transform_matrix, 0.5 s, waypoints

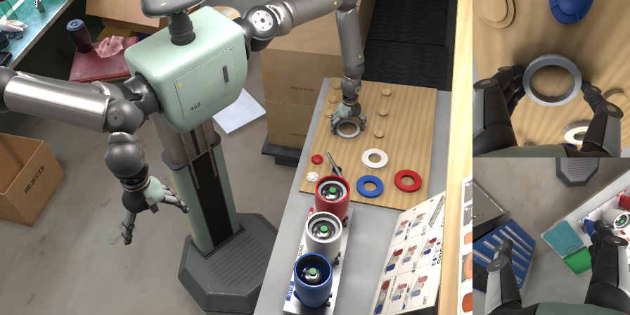R 383 -349 1368, -1 0 -100, 0 100 0, 126, tips 0 -75 145, 23 74 147, 0 74 147, -23 74 147. L 160 579 811, 0 -1 -100, 70 72 0, 96, tips 0 59 145, 23 -52 147, 0 -54 146, -23 -52 147. Base. Camera 1053 -482 2300, -56 32 -76, 62 78 -12
right matrix: -1.000 0.000 -0.010 0.383 0.000 1.000 -0.004 -0.349 0.010 -0.004 -1.000 1.368; gripper: 0.126; thumb: 0.000 -0.075 0.145; index: 0.023 0.074 0.147; middle: 0.000 0.074 0.147; ring: -0.023 0.074 0.147
left matrix: -0.717 0.697 0.004 0.160 0.697 0.717 -0.008 0.579 -0.009 -0.003 -1.000 0.811; gripper: 0.096; thumb: 0.000 0.059 0.145; index: 0.023 -0.052 0.147; middle: 0.000 -0.054 0.146; ring: -0.023 -0.052 0.147
base: 0.000 0.000 0.000

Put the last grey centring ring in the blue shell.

left matrix: -0.717 0.697 0.004 0.162 0.697 0.717 -0.009 0.578 -0.009 -0.004 -1.000 0.818; gripper: 0.077; thumb: 0.000 0.043 0.146; index: 0.023 -0.042 0.147; middle: 0.000 -0.041 0.147; ring: -0.023 -0.043 0.147
